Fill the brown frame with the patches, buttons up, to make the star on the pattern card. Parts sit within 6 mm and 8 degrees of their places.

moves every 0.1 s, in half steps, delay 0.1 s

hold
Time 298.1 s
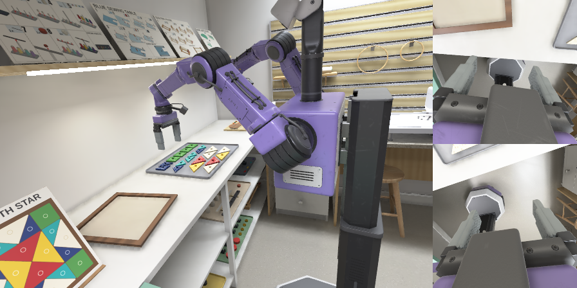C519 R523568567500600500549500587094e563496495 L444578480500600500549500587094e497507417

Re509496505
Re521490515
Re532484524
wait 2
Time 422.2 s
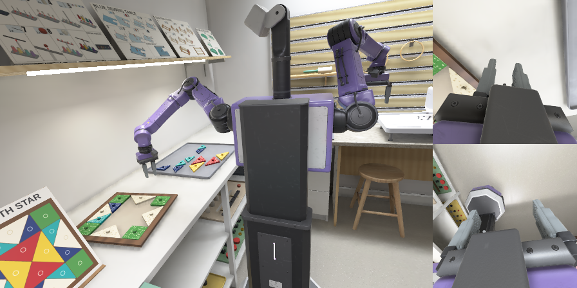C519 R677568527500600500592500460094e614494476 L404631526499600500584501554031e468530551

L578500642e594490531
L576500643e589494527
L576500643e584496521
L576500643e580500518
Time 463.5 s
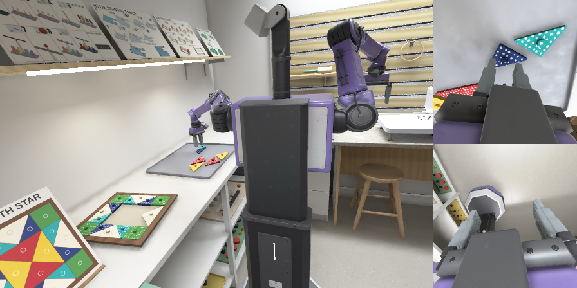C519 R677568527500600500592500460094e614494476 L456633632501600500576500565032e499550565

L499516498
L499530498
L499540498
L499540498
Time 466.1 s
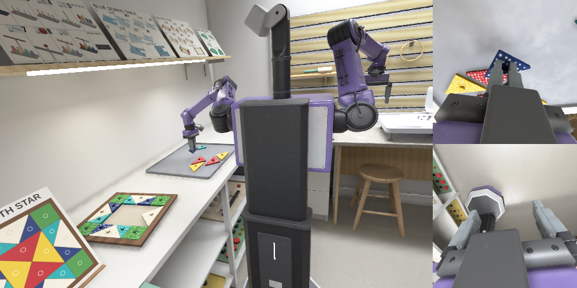C519 R677568527500600500592500460094e614494476 L449629605500600501566499575012e510533561

L463500341497478499500e493462483
L462500339498478501500e485466486
L463502341498478501500e477470488
L463502341500476500500e467476491
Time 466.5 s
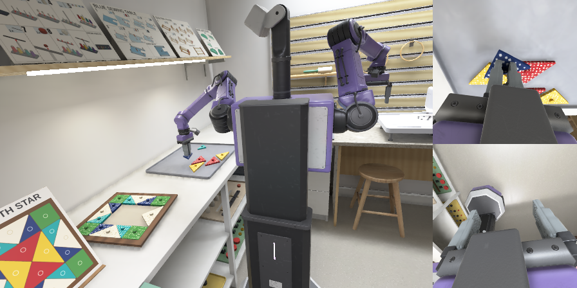C519 R677568527500600500592500460094e614494476 L443629578500600500556500583012e509527558

L463502341499476498500e458480492
L463500341499476498500e450484494
L464500343498478501500
L464500343498478501500
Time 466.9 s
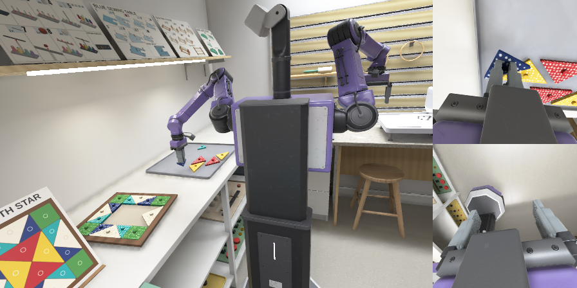C519 R677568527500600500592500460094e614494476 L437629554500600501545499589012e504523556

L464500343498478501500e422496492
L464500343498478501500e411506489
L464500343498476501500e405510488
L462500344498476501500e398516483
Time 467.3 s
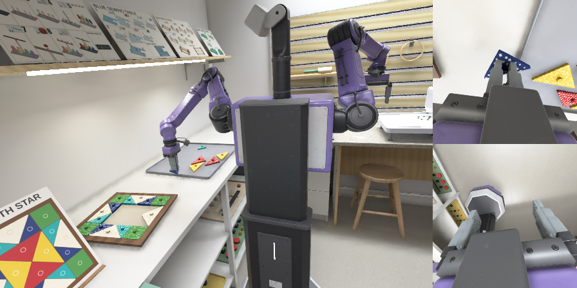C519 R677568527500600500592500460094e614494476 L432629531500600501535499594012e492522555

L464500343498476501500e388524475
L462500344498478501500e385528470
L464500343498478501500e383534462
L461500342498478501500e381540454
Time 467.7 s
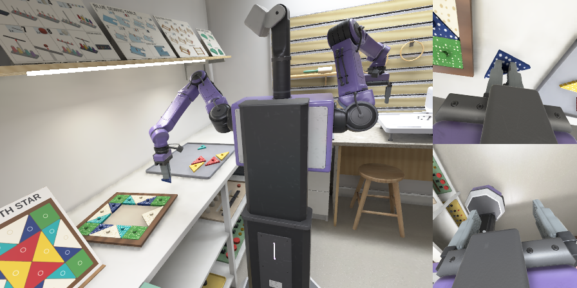C519 R677568527500600500592500460094e614494476 L426629507500600501523499597012e476524552

L464500343498478501500e383546446
L464500343498478501500e385554437
L464500343498478501500
L464500343498478501500
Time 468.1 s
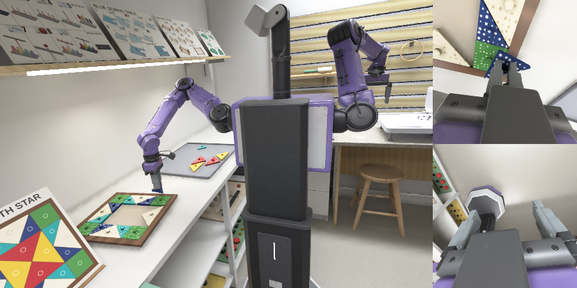C519 R677568527500600500592500460094e614494476 L421629487500600501513499599012e458530544

L461500342500478500500
L463502345500478500500
L468508357500480500500
L472514375498482501500
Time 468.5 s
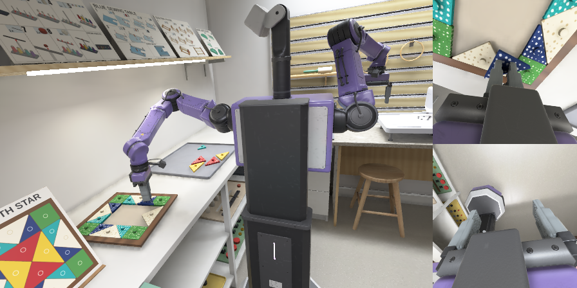C519 R677568527500600500592500460094e614494476 L414629460500600501500499600012e442541532

L480524410498486501500
L486530444
L494528473
L496520489
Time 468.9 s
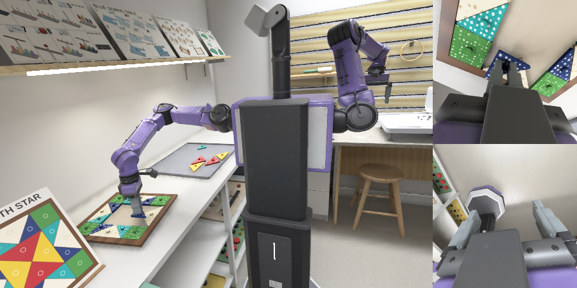C519 R677568527500600500592500460094e614494476 L411632444500600501492499600012e434554521

hold
hold
hold
hold
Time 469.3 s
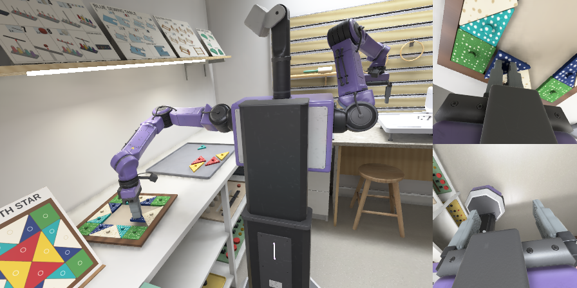C519 R677568527500600500592500460094e614494476 L410635443500600500491500600012e433556520

L501510502
L502518503
L504526502
L503528501
L507524496
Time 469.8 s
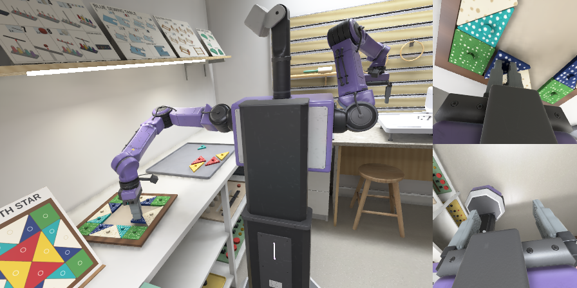C519 R677568527500600500592500460094e614494476 L410637443500600500491500600012e433556520

L511520491
L511512491
hold
hold
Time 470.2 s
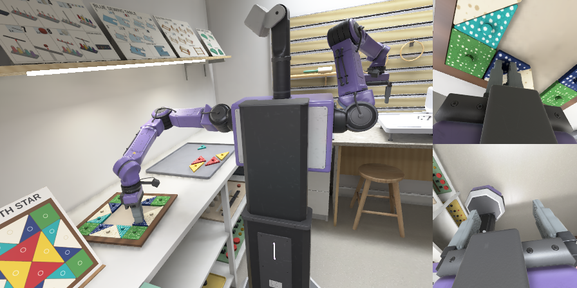C519 R677568527500600500592500460094e614494476 L411640443500600500491500600012e433558519

hold
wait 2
L502500499500500500519
hold
hold
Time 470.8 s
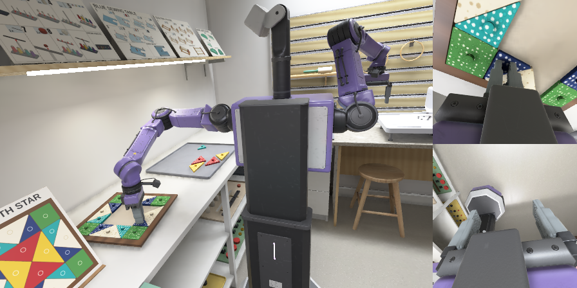C519 R677568527500600500592500460094e614494476 L412640442500600500491500600014e433558518

hold
L500492500
L500476500
L501460513500504500500
L507448535500510500500
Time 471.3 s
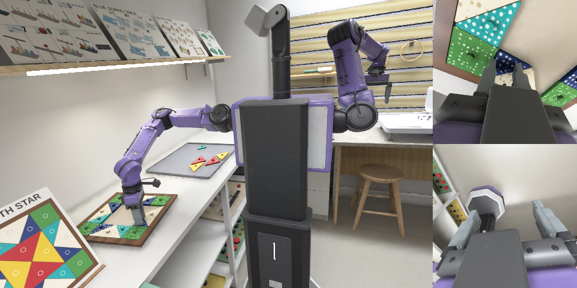C519 R677568527500600500592500460094e614494476 L412639442500600500491500600031e433558519

L515450570500522500500
L522462605500532500500
L527476635499542498500
L532488650499546498500
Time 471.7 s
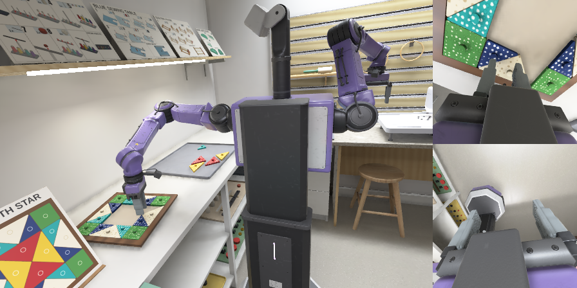C519 R677568527500600500592500460094e614494476 L413632450499600500499500600031e437549525

L533496657499548498500
L534498658501548497500
L534500658501548497500
L534500658502548499500
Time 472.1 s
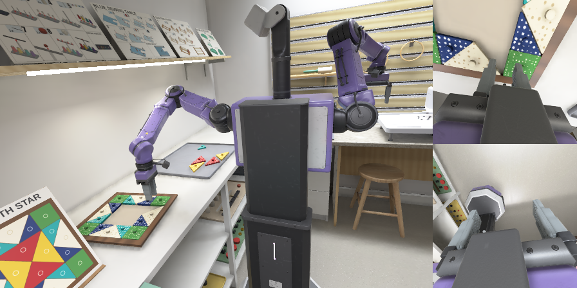C519 R677568528500600500592500460094e613494476 L417631470499600500520500598031e450535539

L534500658500548500500
L534500658500550500500
L534500658500550500500e617466546
L534500658502548499500e613474539
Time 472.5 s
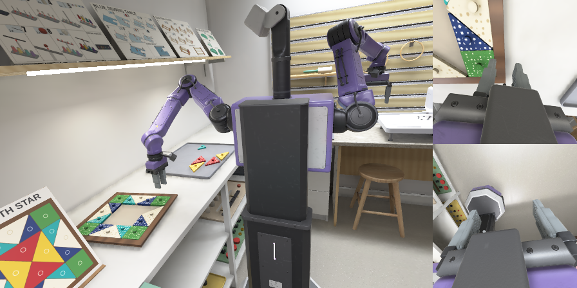C519 R677568527500600500592500460094e613494476 L423631496500600500546501589031e467526548

L532500659502548499500e609482532
L532500659502548499500e602486524
L532500659502548499500e597492520
L534498658500548500500
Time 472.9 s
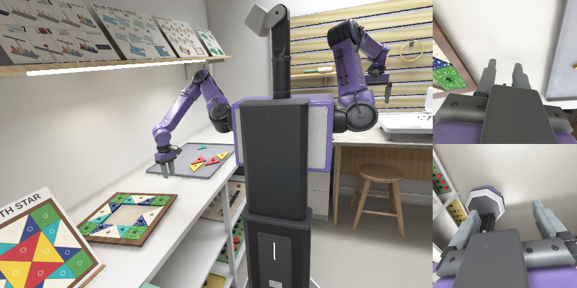C519 R677568527500600500592500460094e614494476 L428631520500600500567500574031e484523554

L534498658502548499500
L534500658500548500500e568506509
L532500659502548499500e559512510
L532500659502548499500e551518512
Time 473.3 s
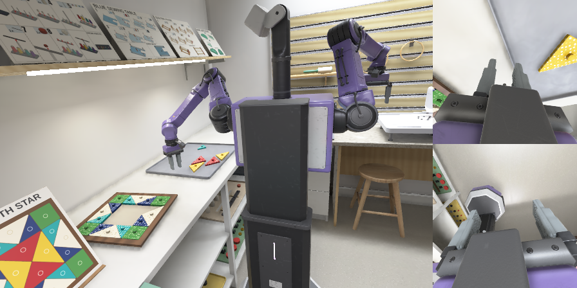C519 R677568528500600500592500460094e614494476 L433631544500600500584501555031e497522556

L532500659502548499500e542522513
L534500658500548500500e532524511
L534500658500548500500e524530514
L534500658500548500500e515534514
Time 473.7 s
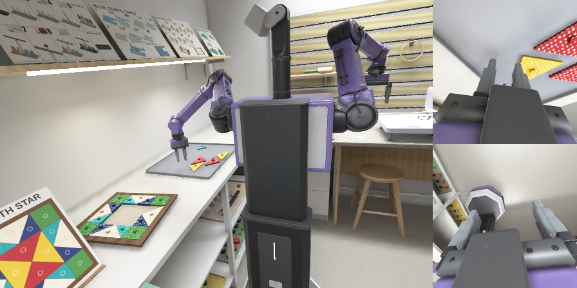C519 R677568528500600500592500460094e614494476 L437631568500600500595500532031e504526558

L532500659502548499500e506538518
L532500659502548499500e497542518
L532500659502548499500e486546520
L534500658502548499500e477554520
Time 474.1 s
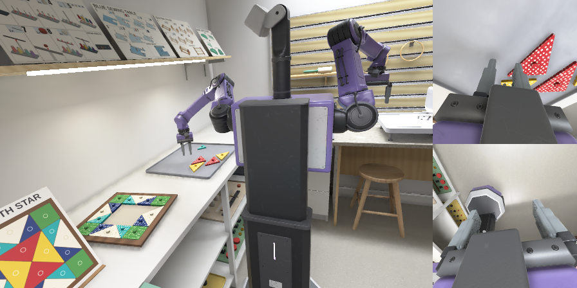C519 R677568528500600500592500460094e614494476 L442631592500600499600500508031e506531560

L530500651502546499500e470560520
L527504637503542501500
L521506612503534501500
L517510585503526501500
